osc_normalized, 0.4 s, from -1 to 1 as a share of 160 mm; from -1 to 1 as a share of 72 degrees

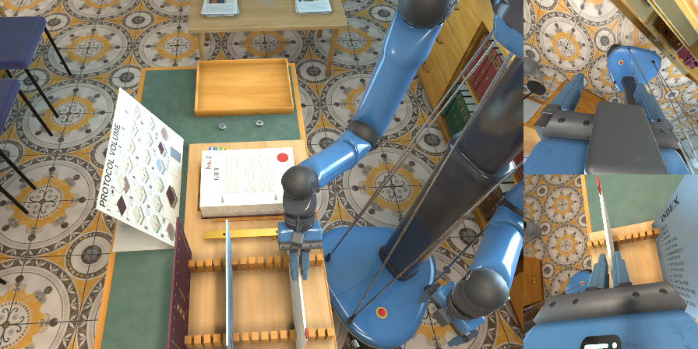R 510 46 222, 27 55 -79, 90 -43 0, 13. L 269 281 167, 0 0 -100, 0 -100 0, 94. Base. Camera 743 282 1105, -27 -49 -83, -88 48 1

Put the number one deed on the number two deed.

[0.000, 0.000, 0.000, 0.000, 0.000, 0.000, 1.00, 0.000, 0.000, 0.000, 0.000, 0.000, 0.000, -1.00, 0.000, 0.000, 0.000]
